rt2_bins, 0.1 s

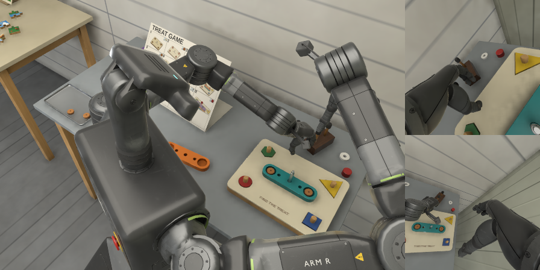R 456 -114 458, 0 0 -100, 100 0 0, 96, tips 15 -12 123, 21 106 124, 4 106 125, -13 107 122, -28 104 102. L 590 40 90, 7 -2 -100, -100 4 -7, 51, tips 15 -15 124, 24 -80 126, 6 -81 125, -10 -41 66, -22 -39 59. Base. Camera -97 -394 1010, 35 55 -76, 85 -53 1

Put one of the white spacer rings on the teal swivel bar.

0 128 128 128 128 128 128 0 128 128 128 128 128 128 128 128 128 128 128 128 128 128 128 132 146 127 128 130 135 141 128 122 127 128 130 128 128 130 127 128 128 128 128 128 127 128 128 128
